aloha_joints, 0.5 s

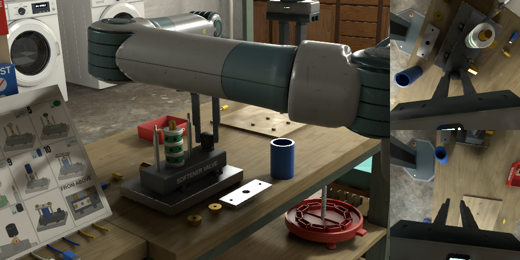R joints 115 47 -98 114 -70 93 -23, 526 -234 225, 0 0 -100, 100 -1 0, 32. L joints 96 22 -94 101 -85 87 -155, 581 43 100, 0 0 -100, 81 59 0, 31. Torso joints 675. Base. Camera -237 949 538, 65 -69 -32, -74 -68 -4
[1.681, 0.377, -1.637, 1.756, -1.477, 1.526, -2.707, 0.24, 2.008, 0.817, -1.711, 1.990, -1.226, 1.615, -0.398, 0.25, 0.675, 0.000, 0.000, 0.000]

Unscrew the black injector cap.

[1.711, 0.375, -1.674, 1.755, -1.454, 1.495, -1.769, 0.00, 2.009, 0.816, -1.711, 1.989, -1.226, 1.615, -0.398, 0.25, 0.674, 0.000, 0.000, 0.000]
